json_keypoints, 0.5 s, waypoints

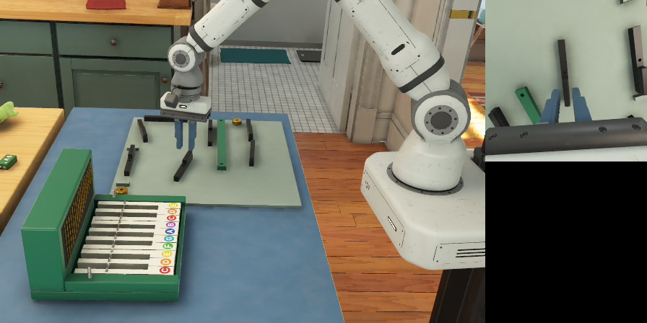R 579 -206 949, 1 1 -100, 94 -33 0, 19. Camera 647 1046 1571, -15 -87 -47, -99 14 5
{"arm": {"points": [578.5, -207.2, 1068.6, 561.0, -199.9, 948.5, 597.3, -212.8, 948.6]}}

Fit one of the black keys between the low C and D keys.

{"arm": {"points": [578.8, -206.7, 1038.0, 561.3, -199.5, 917.9, 597.6, -212.4, 918.0]}}
